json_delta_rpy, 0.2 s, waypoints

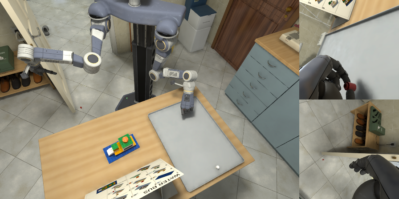R 440 -409 1059, -43 26 -86, 9 -94 -33, 96, tips 15 -12 123, 21 106 124, 4 106 125, -13 107 122, -28 104 102. L 290 445 910, 3 23 -97, -100 -7 -5, 3, tips 18 -34 106, 19 -59 108, 6 -43 64, -10 -41 57, -21 -40 52. Base. Camera 912 404 1845, -55 -18 -82, -36 93 4

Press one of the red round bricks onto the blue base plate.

{"right": {"position": {"x": -0.1, "y": 0.0, "z": 0.0}}, "left": {"position": {"x": 30.2, "y": -44.6, "z": 4.2}, "rotation": {"roll": -0.2, "pitch": -0.3, "yaw": -3.2}, "grip": 0.00, "thumb": {"thumb_x": 1.0, "thumb_y": -9.4, "thumb_z": -4.4}, "index": {"index_x": 1.7, "index_y": 8.3, "index_z": -4.4}, "middle": {"middle_x": 0.0, "middle_y": -1.0, "middle_z": -1.8}, "ring": {"ring_x": -0.5, "ring_y": -0.6, "ring_z": -0.6}, "little": {"little_x": 0.3, "little_y": -0.1, "little_z": -0.1}}, "base": {"forward": 0.0, "left": 0.1, "turn_left": 0.0}}
